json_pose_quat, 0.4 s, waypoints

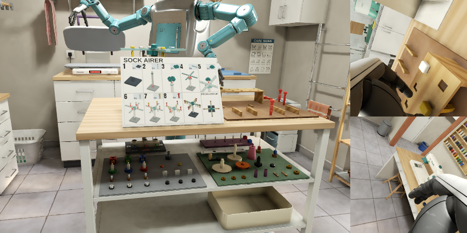R 389 -551 1311, 0 0 -100, 100 0 0, 96, tips 15 -12 123, 21 106 124, 4 106 125. L 240 464 997, -31 28 -91, -68 -73 1, 19, tips 15 -23 124, 15 -72 126, 6 -43 74. Base. Camera 1560 1114 1208, -78 -56 -27, -59 81 2
{"right": {"position": [0.389, -0.551, 1.311], "rotation": [0.000, -0.707, -0.707, 0.000], "gripper": 0.096, "thumb": [0.015, -0.012, 0.123], "index": [0.021, 0.106, 0.124], "middle": [0.004, 0.106, 0.125]}, "left": {"position": [0.240, 0.464, 0.997], "rotation": [0.076, -0.909, 0.358, 0.200], "gripper": 0.019, "thumb": [0.015, -0.023, 0.124], "index": [0.015, -0.072, 0.126], "middle": [0.006, -0.043, 0.074]}, "base": [0.000, 0.000, 0.000]}

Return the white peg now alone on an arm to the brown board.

{"left": {"position": [0.321, 0.442, 1.118], "rotation": [0.077, -0.901, 0.382, 0.190], "gripper": 0.018, "index": [0.015, -0.071, 0.126], "middle": [0.006, -0.043, 0.075]}}
